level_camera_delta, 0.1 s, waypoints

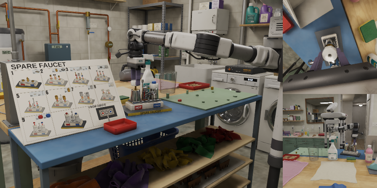R -26 198 1209, 0 100 0, -43 0 90, 43. Base. Camera 1208, 0 21 98, 100 -1 0

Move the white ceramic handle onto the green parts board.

R520460510500500500496 B500500500
